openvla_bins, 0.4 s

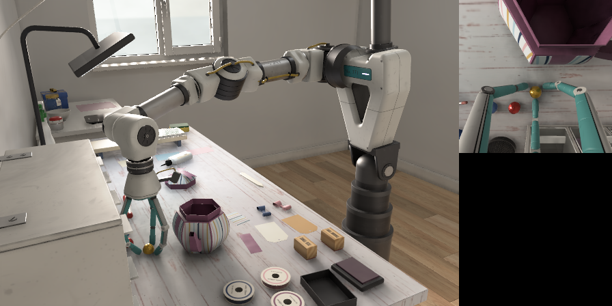R -197 231 940, 3 94 33, -9 33 -94, 37, tips 0 -25 200, 21 13 200, -22 12 199. Base. Camera 532, -3 -94 -33

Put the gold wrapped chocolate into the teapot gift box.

128 128 128 128 128 128 34 128 135 128 122 125 128 132 126 128 128 128 128
